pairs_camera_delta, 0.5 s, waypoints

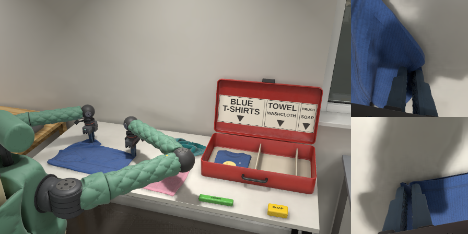R -252 225 2110, 3 90 45, -32 43 -85, 8. L -545 152 2275, 3 89 45, 32 -43 84, 9. Base. Camera 1146, -3 -90 -44

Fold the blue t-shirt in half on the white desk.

R: position x=-1 y=+4 z=-2 rotation rx=-0.1 ry=+0.1 rz=+0.0 grip=-3 | L: position x=-1 y=+4 z=-3 rotation rx=-0.4 ry=-0.2 rz=+0.4 grip=-3
